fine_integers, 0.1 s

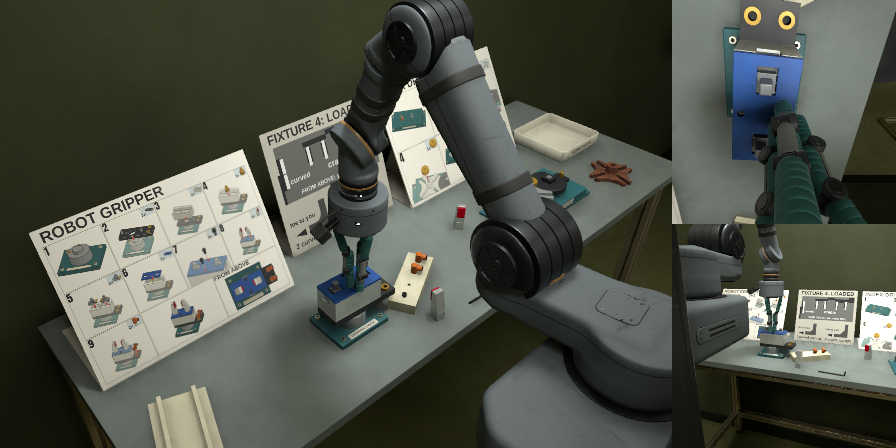R 537 11 120, 0 0 -100, -67 -74 0, 7. Base. Camera -95 592 884, 61 -52 -59, -65 -76 -1
53664,1112,11966,-29281,11361,-47,747,0,0,0

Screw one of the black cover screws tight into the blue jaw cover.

53664,1114,11966,-28060,14116,-47,0,0,1,0
